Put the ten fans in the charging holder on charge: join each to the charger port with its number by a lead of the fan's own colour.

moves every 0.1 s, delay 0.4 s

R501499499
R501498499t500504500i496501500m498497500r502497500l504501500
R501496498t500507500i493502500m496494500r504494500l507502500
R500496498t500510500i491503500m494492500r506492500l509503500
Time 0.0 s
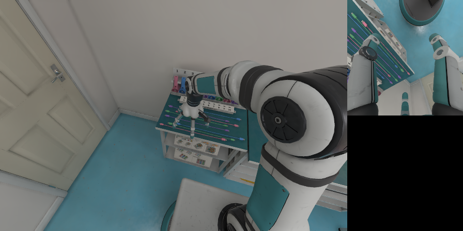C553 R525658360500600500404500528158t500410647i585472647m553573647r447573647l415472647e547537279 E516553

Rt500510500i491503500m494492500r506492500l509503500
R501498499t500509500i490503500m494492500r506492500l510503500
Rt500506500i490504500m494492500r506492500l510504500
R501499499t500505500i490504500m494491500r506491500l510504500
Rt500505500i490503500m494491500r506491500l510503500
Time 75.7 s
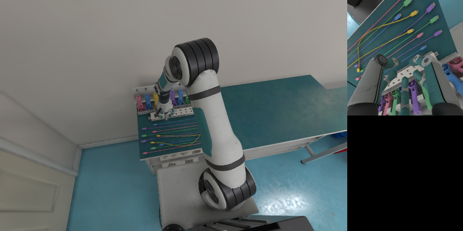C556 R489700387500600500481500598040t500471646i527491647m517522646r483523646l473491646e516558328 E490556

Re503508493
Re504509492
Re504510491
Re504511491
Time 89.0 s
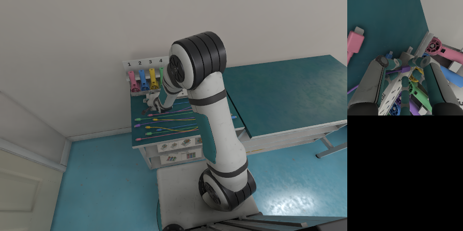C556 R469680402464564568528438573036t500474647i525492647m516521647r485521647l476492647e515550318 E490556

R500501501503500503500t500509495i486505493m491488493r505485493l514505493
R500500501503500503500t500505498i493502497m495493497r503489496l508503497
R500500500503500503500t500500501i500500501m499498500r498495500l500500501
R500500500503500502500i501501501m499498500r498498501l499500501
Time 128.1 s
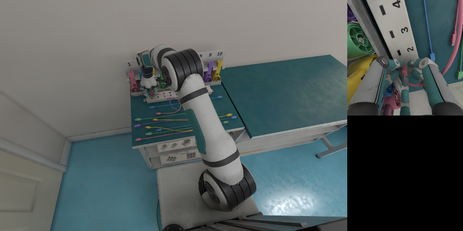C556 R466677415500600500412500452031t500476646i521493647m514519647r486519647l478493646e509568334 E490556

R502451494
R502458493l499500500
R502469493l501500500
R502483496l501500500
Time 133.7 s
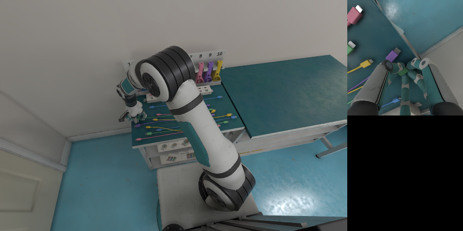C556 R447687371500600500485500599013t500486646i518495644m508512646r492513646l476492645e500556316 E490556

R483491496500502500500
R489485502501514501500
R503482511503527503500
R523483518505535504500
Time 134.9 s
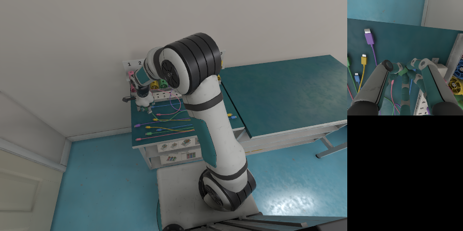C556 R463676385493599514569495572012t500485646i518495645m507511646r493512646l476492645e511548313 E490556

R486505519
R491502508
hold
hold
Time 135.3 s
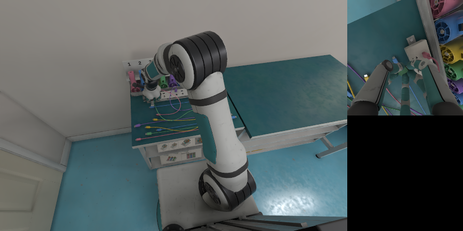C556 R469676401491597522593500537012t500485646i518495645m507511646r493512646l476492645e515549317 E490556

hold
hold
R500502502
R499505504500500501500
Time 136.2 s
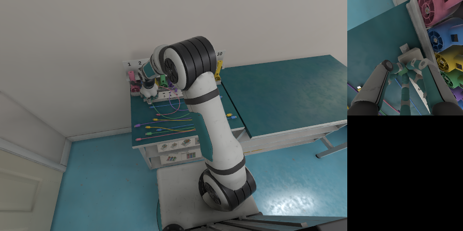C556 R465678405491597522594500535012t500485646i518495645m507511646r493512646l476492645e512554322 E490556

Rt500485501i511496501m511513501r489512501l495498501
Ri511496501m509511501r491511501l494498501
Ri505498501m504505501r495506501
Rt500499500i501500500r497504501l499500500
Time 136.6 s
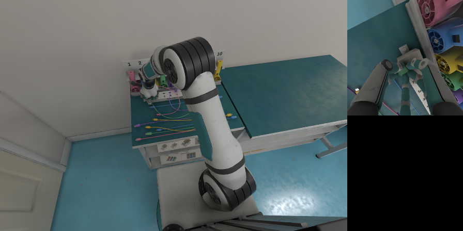C556 R465679406491597523594500535014t500484646i519494646m508512645r492513645l476492646e512555323 E490556

hold
Rr500500501
Ri499500500
Rr501499500
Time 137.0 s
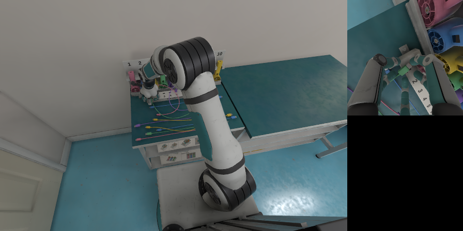C556 R465679406491597523594500535043t500470647i530490646m518524646r483524645l471490647e512555323 E490556

hold
R501498499
R501496499
R501491499
R501485499
R502478495
R503476491
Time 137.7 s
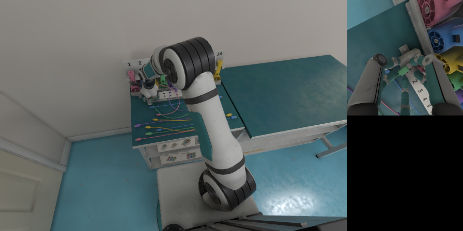C556 R465679405491597523594500535045t500470647i529491646m518525647r482525647l471491646e512555323 E490556

R502483493
R501494497
hold
hold
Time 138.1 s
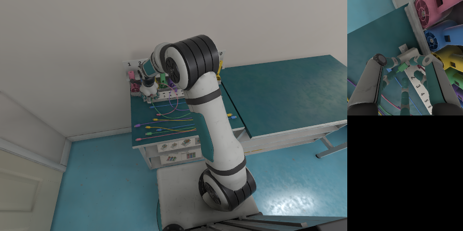C556 R466673405491597523594500535045t500470647i529491646m518525647r482525647l471491646e514552320 E490556

hold
hold
hold
R502500498503493502500t500502500i498501500m498498500r501498500l502501500
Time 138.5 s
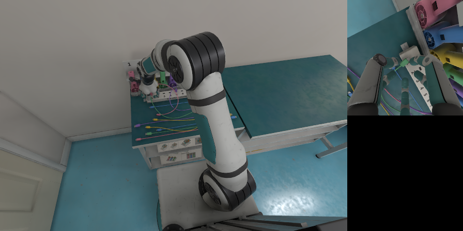C556 R466669403491597523594500535045t500470647i529491646m518525647r482525647l471491646e515550317 E490556

R502502497507486504500t500501500i499500500m499498499r501499500l501500500
R503504496513481504500t500504498i495502498m496494497r504495498l505502498
R504506495516478503500t500501500i499500500m499498500r501499500l501500500
R504505495515481501500m500501500
R503504497513485499500t500503499i496501498m498497498r503496498l504501498
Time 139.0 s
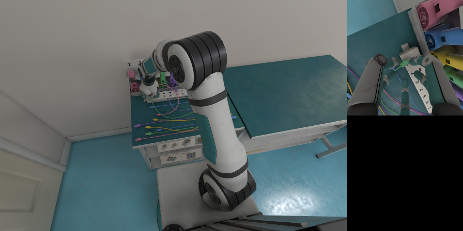C556 R466670403488596525591501542043t500471647i528491647m517524647r482524647l472491646e515549317 E490556

R501503497512487499500t500500501i500500501m500500501r500500501l500500501
R501504497513488498500t500500501i500501500m500500501r500499500l500501500
R503506498516486496500t500503499i495502499m497496499r503496499l505502499
R503507498518484495500t500501500i499500500m500500501r500500501l500500501
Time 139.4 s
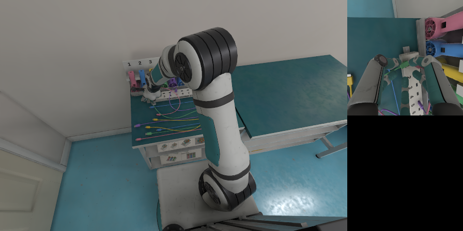C556 R466672402476589539575491566038t500472646i526491646m516522646r484522646l474491646e518546314 E490556

R502509498520483492500m500501501l500500501
R501510500522483490500i502499501r498502501l498499501
R501509501520486490500m501501500r499501500
R501507500515490491500
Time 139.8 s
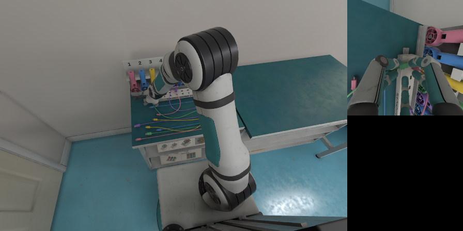C556 R467674401470580552559472576032t500475646i523493645m514519646r486519646l477493645e518545313 E490556

R501506500509494495500
R501508500
R501509500
R501507499
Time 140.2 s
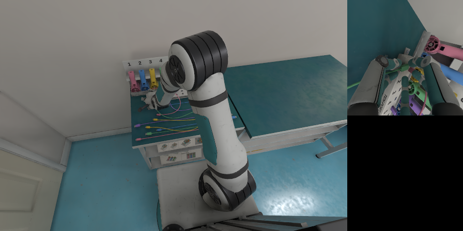C556 R467678402467567567535443574035t500474647i524492646m515521647r485521647l475492647e515548316 E490556

R500505499501500500500t500501500m499499500r499499500l501500500
R500503500502500501500t500504498i495502498m496495498r501494498l505502498
R500501501503500502500t500507497i491503496m494492496r503489496l510503496
R500501501503500502500t500510495i486505493m491488493r506485493l514504493
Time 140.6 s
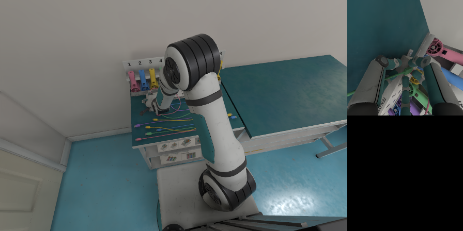C556 R467682402466564569530438572036t500474647i524492646m515521647r487522646l475492647e513551319 E490556

R500500501503500503500t500506498i492503497m495493496r503489496l508503496
R500500500504500503500t500500501i500500501m499499499r499496499l500500501
R500500500504500502500t500497502r498499501l497500502
R500499501504500502500t500500501i499501500m498498500r499497500l500501501
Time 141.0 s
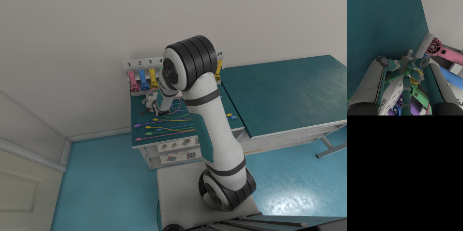C556 R466682403466560572531435569025t500479644i519494644m511516644r490520644l482494644e512553320 E490556

R500499502t500503499i497501499m497496499r501495499l502502500
R500499502501500501500t500504498i496502498m497496498r502494498l503502499
Rt500504498i494502497m496495497r503493497l505503498
Rt500504498i493503496m496494496r503492496l506504497
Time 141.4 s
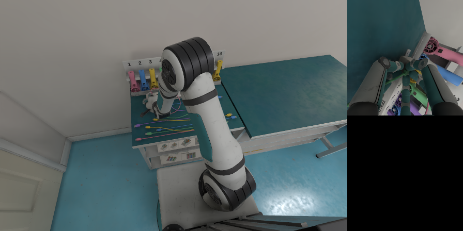C556 R466682403464555575533432565019t500481644i515495643m510514643r492515643l486494642e511554322 E490556

Rr504492496l506505497
Rm496494496
hold
R499499502
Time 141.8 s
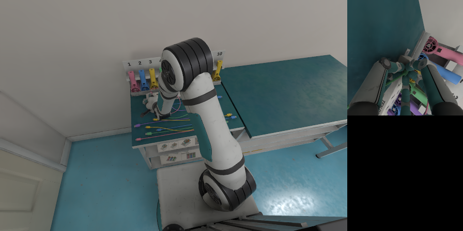C556 R466682403463553576534431564014t500485643i514494643m508512643r492513643l487493642e510555322 E490556

R499498502l504505498
R499497502
R500496502l504506498
R500494502i494504497
R500492502m497496498r505494496
R500489502
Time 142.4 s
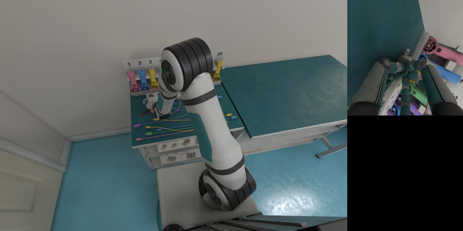C556 R466682403463553576534431564013t500485643i514495642m508511643r492513643l488493642e510555322 E490556

R500490502i494504496r506495496
Rt500501500i495503497m499499499r505495496l502503498
Rt500499501i498503499m500500501r503497498l500501500
hold
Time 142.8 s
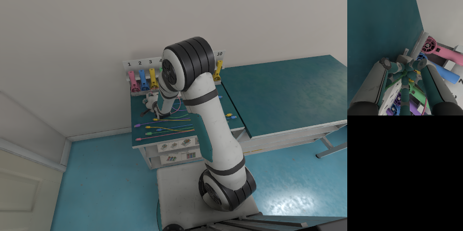C556 R466680403463553576534431564011t500485643i513494643m507509641r491512643l488493642e511553321 E490556

hold
R501498499499500500500i497502498m499499499r501496498
R501496496490501500500
R501494494482501499500
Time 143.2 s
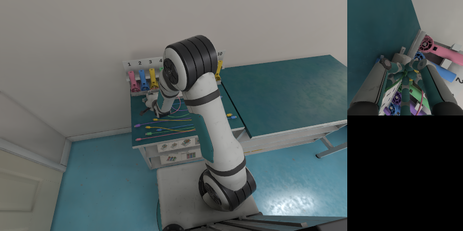C556 R466678404463553576534431564012t500486643i513494643m507510642r492513643l488495642e512552320 E490556

R502492493480502498500i497502498m499498499l502502499
R502493494480502496500t500502499i495503497m498497498r503495497l503503498
R500494495480502495500t500503498i493503496m497495496r505493495l505503496
R501496497482503495500
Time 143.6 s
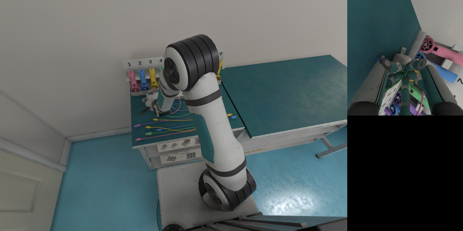C556 R466678403464558573534435568012t500485643i514494643m507510643r491513644l488495643e513551318 E490556

R501497498485503495500m497496497l505503497
R500498498486502495500t500499500i498503498m499500500r502497498l500501500
R500498499486502495500t500499501i498503499m500500501
R500499500483503494500
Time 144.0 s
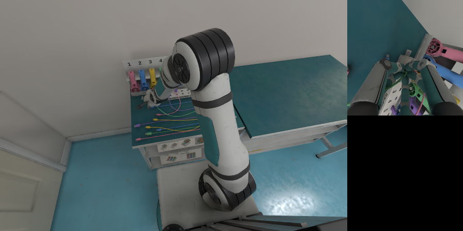C556 R466676400469579553534457584011t500486643i513494643m507510642r491512644l488495642e517546313 E490556

R500500501478505490500m500499499
R500501503477506487500i498502498
R500502502481506487500t500501500i496502498m499498499r503496498l502502499
R500501502486505490500t500504499i494503497m497496498r505493497l505503498
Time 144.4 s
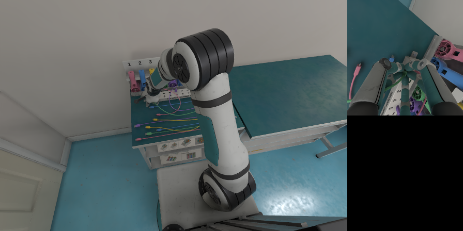C556 R466676399477591535535474590012t500485643i513494643m507510642r491513643l488495642e517547315 E490556

R500499505493503495500t500503499i495503498m498497499r504494498l504502499
R500499508i496503498l503502499
R499499508i495503498
R499499508
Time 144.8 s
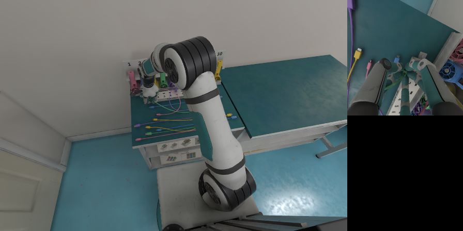C556 R466677399495600506540496592012t500485644i513494643m507510642r491513643l488495642e512556323 E490556

R500499506l503502498
R500499504
hold
Rt500502499m498497498l503502499
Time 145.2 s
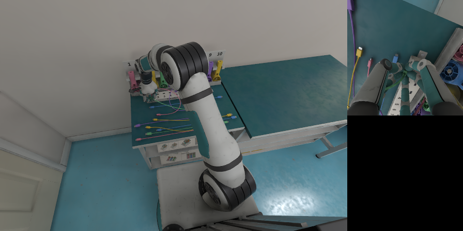C556 R466677402500600500542500591011t500486644i513494644m507510643r491512645l488495643e510560327 E490556

R501498498t500503499i493504496m497496498r506493495l505503498
R502497497t500504498i492504495m496494497r507492494l506503497
Ri491504495
Rt500502499i495503497m498497498r504494496l503502498
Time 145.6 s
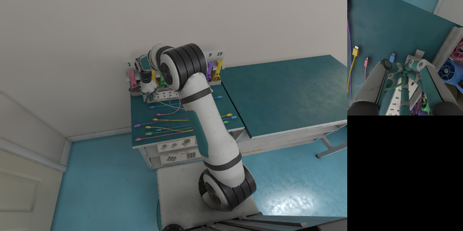C556 R465677404500600500542500591010t500486643i513494644m507509643r491512645l489495642e509562328 E490556

R501499499
hold
R501494499t500505498i491504495m496494496r507492494l507503496
R501481499t500509495i485506491m492489492r510487490l512505492
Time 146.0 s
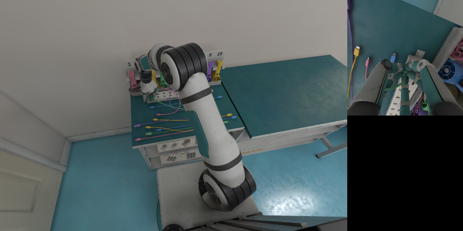C556 R465677404500600500542500591009t500487643i513494644m507509643r491512645l489496643e510561328 E490556

R501466498t500509495r511486490l513505492
R503451498t500509495i485506490m492489492l513505492
R510444502499500500500
R525450511t500510494i483507489m490487490r512485488l515506491
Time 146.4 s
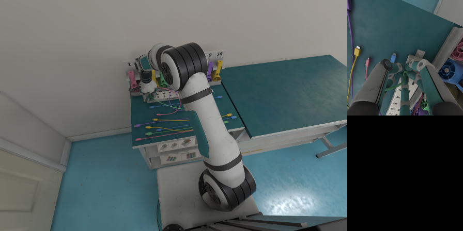C556 R465676403500600500542500591010t500487644i513494644m507509643r491511645l489495643e510561328 E490556

R539463519t500512492i480508486m489485487r513482485l517507488
R549479524t500514491i478509484m487483485r515480483l520508486
R552496525
R548517524t500512493i481508487m489485488r513483486l517507488
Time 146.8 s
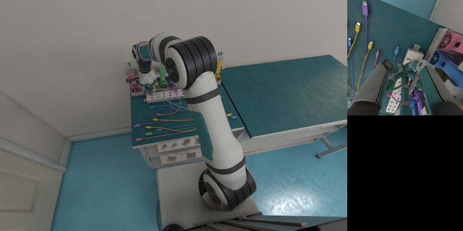C556 R467657404500600500542500591008t500488643i512494644m506508643r492511645l490496643e514553322 E490556

R538534521t500510494i483507489m490487490r512485488l514506490
R521548514
R507553506t500512492i480508486m489485487r513482485l517507487
R501543502t500514491i477509483m487483484r515480482l519507485
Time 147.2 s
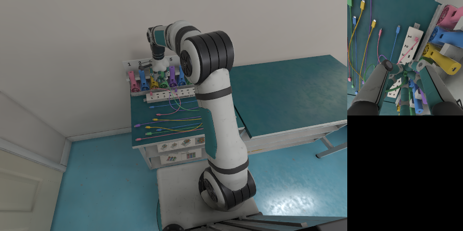C556 R486647414499600499542501591007t500489643i512494644m506508643r492511645l491496643e522552324 E490556

R500527500m487482484l520508485
R500512499i478509484m487483485r515480483l519507486
R501503499501500500500t500509495i485507490m491489491r511486489l512505492
hold
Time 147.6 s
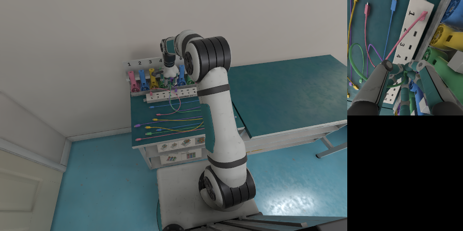C556 R497667420500600499542501591008t500488643i512494644m507508643r492511645l491496643e524560333 E490556

hold
Rl513505491
hold
hold
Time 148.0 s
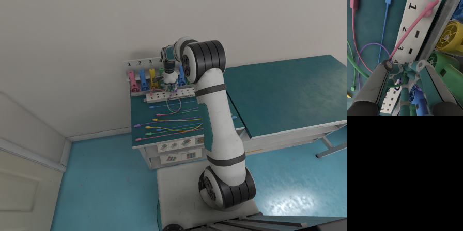C556 R497674421500600500542500591007t500489644i512495644m506508643r492511645l491496643e523562335 E490556

R501500499
R500502499
R500504499500501500500
R500504499
R501503499t500510494i483507489m491488490r512485488l514506491
R501503499t500512493i481508487m489485488r513483486l516507489
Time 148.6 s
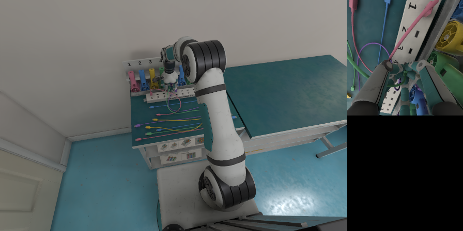C556 R497675421500600500542500591008t500488644i512495644m506508643r492511645l490496643e523562335 E490556

R501504499t500514491i478509484m488483486r515481484l519507486
R500505499t500515490i477509483m487482484r516479482l520508485
hold
R501504499i477509483
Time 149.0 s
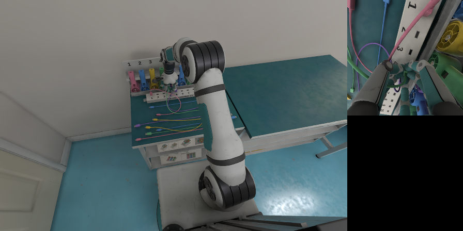C556 R496676421500600500543500590008t500488644i512495644m506508643r491511645l491496643e523563336 E490556

R501505499
hold
R501505499
R501506499
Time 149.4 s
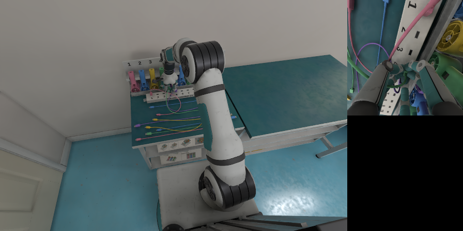C556 R496676421500600500543500590007t500489643i512495644m506508643r492511645l491496643e523563336 E490556

hold
R500504499
R500504499
R501505499
R501505499
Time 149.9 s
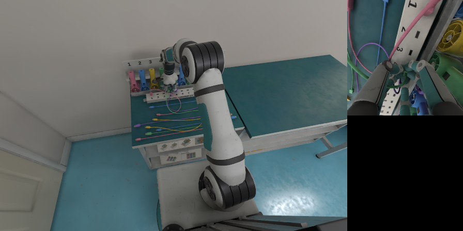C556 R496677421500600500543500590007t500489643i512495644m506508643r492511645l491496643e523564337 E490556

hold
hold
R500501499
R500498499i476509482l521508484
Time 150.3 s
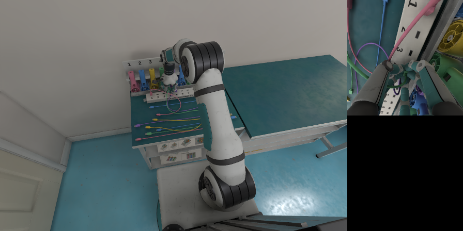C556 R496678421500600500543500590007t500489643i512495644m506508643r492511645l491496643e522564337 E490556

R500497499t500509494i483507488m491488490r512485488l514505490
Rt500497500i498502498m500500499r503497497l499501499
Rt500489503i508499502m506509503r496507501l489497503
R501496499t500488503i510498503m507510504r495508502l487497504
R501495500i510498503m507510504r495508502l487497505
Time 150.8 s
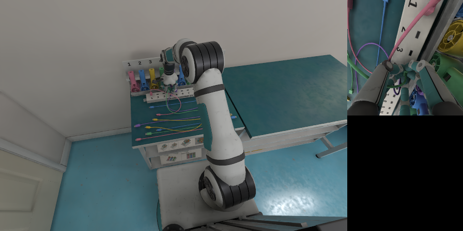C556 R496677421500600500543500590007t500489643i512495644m506508643r491511645l491496643e523564336 E490556

R501493500t500497501i505499501m503504501r498504501l494499502
R501485499t500497500i504499500m503504500r498503500l496499500
R502476498t500495500i505499500m503504500r497504500l495498500
R502468498m503504500
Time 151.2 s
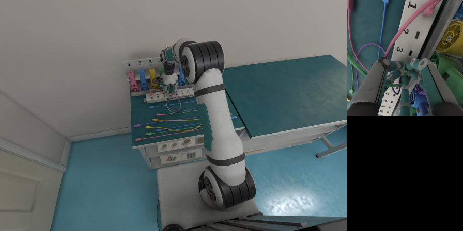C556 R496676421500600500543500590025t500478646i519493646m512516646r488517646l481494646e523563336 E490556

R502462497i503499500m503504500l497499500
R502455496m503504500
R502452494m501502500
R502458492
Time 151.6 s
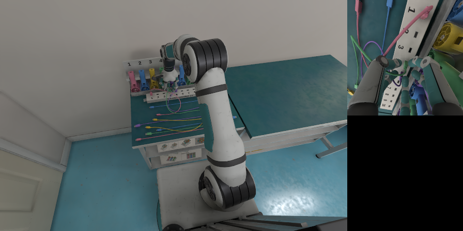C556 R496669420500600500543500590036t500473647i525492647m515520646r485521647l475492647e523561334 E490556

R502469493m500499500
R502483496
R502494498
hold
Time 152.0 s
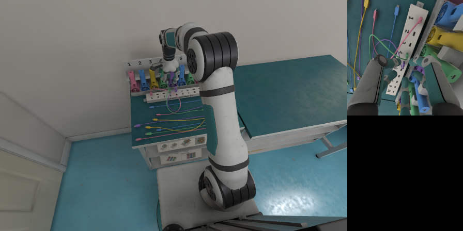C556 R497650418500600500543500590041t500472647i527491647m517524646r483523647l473491647e525554327 E490556

hold
R514500494499496500500
R529500488499492500500
R543500483499490500500
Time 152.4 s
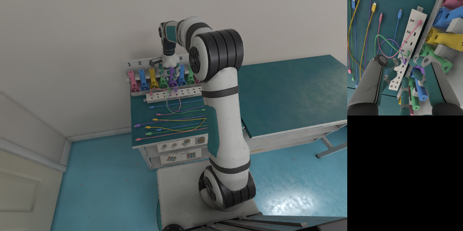C556 R497644417500600500543500590041t500472647i527491647m517523646r483523647l473491647e526550324 E490556

R553500479498488500500
R557501477498487500500
R556501477498487500500
R556501477499488501500
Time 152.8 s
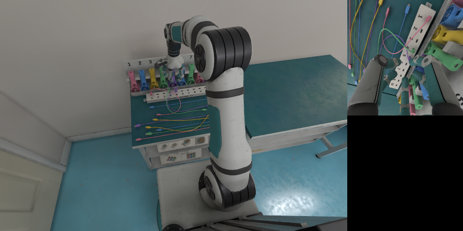C556 R505644414500600499536501593041t500472647i527491647m517523646r483523647l473491647e529548322 E490556

R556501477499488501500
R557501477499489500500
R556501477500489500500
R556501477501490500500
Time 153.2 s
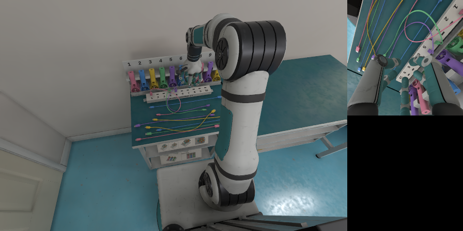C556 R529645404500600497517503599041t500472647i527491647m517523646r483523647l473491647e538542314 E490556

R556502477501490500500
R556505477501491500500
R555509478501491500500
R550519479502492499500
